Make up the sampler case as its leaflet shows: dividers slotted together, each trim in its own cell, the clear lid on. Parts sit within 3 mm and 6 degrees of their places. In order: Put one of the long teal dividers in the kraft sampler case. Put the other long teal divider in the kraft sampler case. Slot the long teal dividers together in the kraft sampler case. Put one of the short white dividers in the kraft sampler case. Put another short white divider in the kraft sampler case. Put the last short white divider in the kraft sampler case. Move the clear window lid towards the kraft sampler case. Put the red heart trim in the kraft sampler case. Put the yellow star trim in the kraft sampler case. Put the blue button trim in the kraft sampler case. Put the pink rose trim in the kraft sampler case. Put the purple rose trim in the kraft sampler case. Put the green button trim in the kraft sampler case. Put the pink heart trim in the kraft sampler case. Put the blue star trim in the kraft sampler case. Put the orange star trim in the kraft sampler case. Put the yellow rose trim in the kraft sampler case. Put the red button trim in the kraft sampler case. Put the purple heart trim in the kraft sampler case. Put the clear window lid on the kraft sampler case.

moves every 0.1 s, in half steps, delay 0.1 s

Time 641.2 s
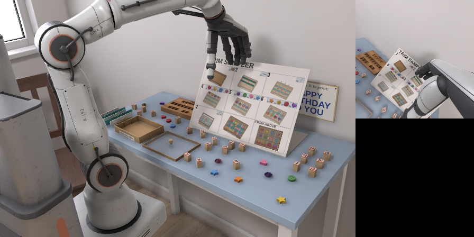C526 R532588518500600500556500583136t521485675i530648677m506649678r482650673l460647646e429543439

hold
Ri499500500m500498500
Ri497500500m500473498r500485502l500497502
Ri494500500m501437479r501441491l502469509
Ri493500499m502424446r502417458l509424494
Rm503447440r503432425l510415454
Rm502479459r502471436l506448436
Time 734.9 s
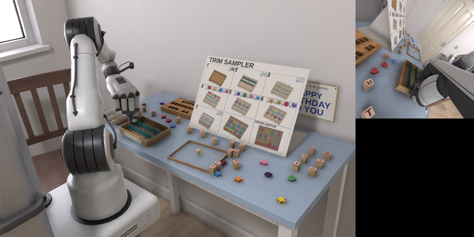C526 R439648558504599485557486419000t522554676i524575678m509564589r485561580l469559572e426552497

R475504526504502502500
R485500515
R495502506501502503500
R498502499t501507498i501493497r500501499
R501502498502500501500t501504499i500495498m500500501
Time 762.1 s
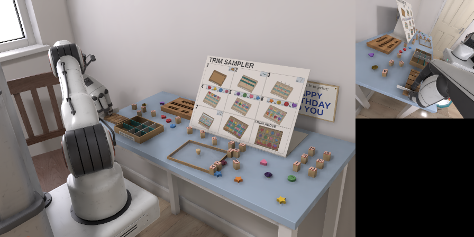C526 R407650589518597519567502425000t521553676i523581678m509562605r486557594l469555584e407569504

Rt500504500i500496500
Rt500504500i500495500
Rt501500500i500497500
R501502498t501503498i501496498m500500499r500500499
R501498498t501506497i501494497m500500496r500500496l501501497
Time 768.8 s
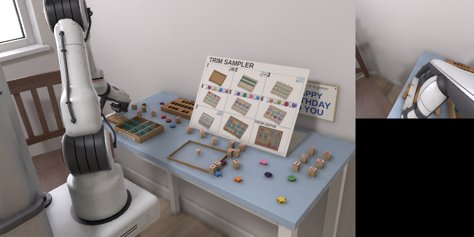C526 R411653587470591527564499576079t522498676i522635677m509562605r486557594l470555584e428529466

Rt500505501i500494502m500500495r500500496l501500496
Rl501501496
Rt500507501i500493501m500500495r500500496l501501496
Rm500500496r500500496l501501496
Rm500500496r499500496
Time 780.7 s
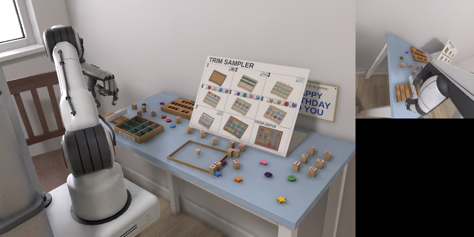C526 R409639585502599487600498496025t522532677i522595679m509562605r486557594l470555584e410554495

R523498474513568500500t500511500i501488500
R531498475511568497500t500511500i501493500
R533498476509566496500t500501499i500497499
R530500482506558497500t500504498i500494498m500500498r500500498l501500499
R525504486504546497500t500502500i500499500m500500501r499500500l501500500
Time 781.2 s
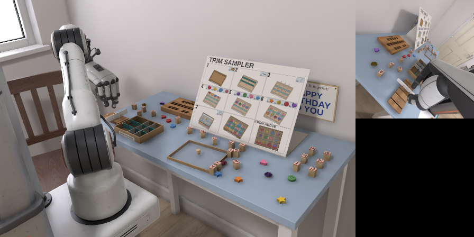C526 R416638580499600500579500439008t522543676i522583678m509562605r486557593l470555584e415557498

R519514490501534498500r500500501
R513522493498522499500t500502501r500500501l500500501
R508514497499512502500t500501500
Rt500505499i500496499m500500498r500500498l500500499
R501496498500500500500t499503500i499501500m499500500r499500500l501500500
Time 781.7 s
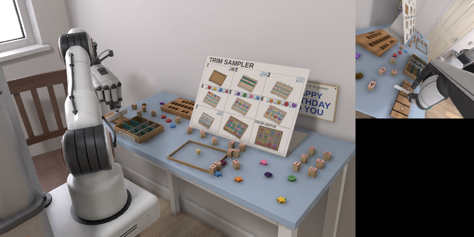C526 R419642579499600500566501425003t522547676i523582678m509562605r486557593l470555585e418560502

R499498497r500500501
Rm500500501r500500501l500500501
Ri500501500
R502504496500498500500
R505512496500496500500
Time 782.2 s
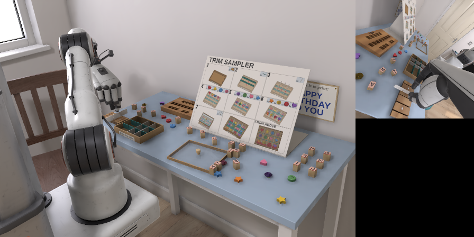C526 R419643579500600500566500425002t521549677i522583678m509562606r486557594l469555585e417560502

R503516495
R502516496
R499516497
R501514498
R502510496
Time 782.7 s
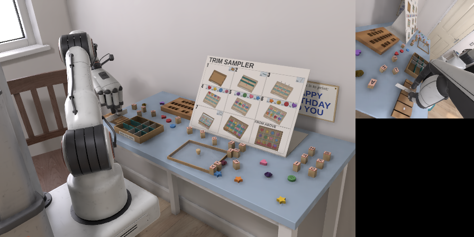C526 R419647579500600500567500426002t521549677i523583678m509562606r486557594l469555585e417561502

R502506496
hold
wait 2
Rt500505500i500496500
hold
Rt500505500i500495500
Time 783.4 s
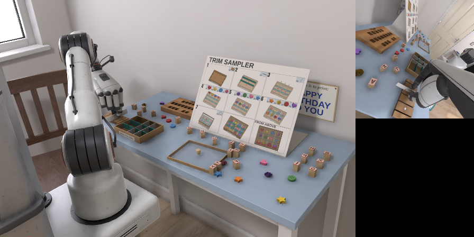C526 R419648579500600500567500426000t521553677i523580678m509562606r486557594l469555585e417561502

Rt500505500i500495500
Rt500505500i501495500
Rt500501499i500498499
Rt501504498i501495498m500500498r500500498l501500498
Rt501508497i501492497m500499495r500500496l501501496
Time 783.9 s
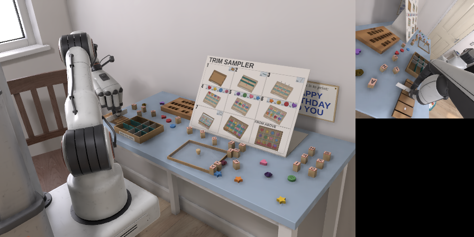C526 R419648579500600500567500426000t521556676i523576678m509562605r486557593l470555585e417561502

R499496497t501510497i502491497r500500496
R499490497m500500495r500500496l501501496
R501482498m500500495r500500496l501501496
R501474498r500500496
R501466498m500500496r500501496l500501497
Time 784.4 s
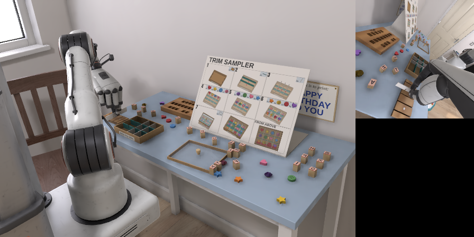C526 R419645579500600500567500426000t522557676i524576678m509561597r486557587l470557578e417560502

R502464496m500500496r500501496l500501497
R511476488498500499500
R522490475m500500496r499501496l500501497
R533496463496502498500
R544496451495504497500m500501497r499502498l500501498
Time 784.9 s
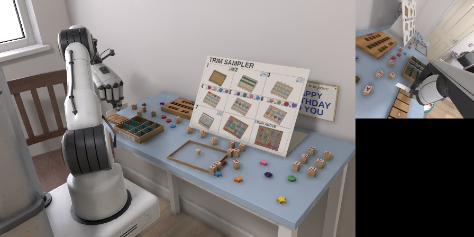C526 R424640574500600499567499426000t522557676i524576678m509561591r486558581l469559573e420554498

R553498437493502496500
R557498430490502497500m500502498r500502499
R552498435488502496500
R541498447488500496500
R526504464488500496500
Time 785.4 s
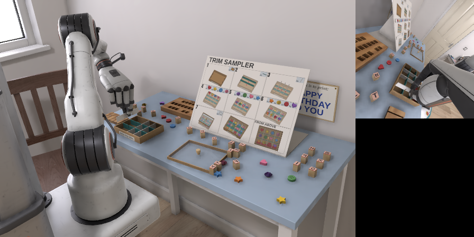C526 R437640558502600491566492425000t522557676i524576678m509564589r486560580l469559573e425544489

R515508476491500495500
R506508488495500497500
hold
R501498498498500499500
R501498498
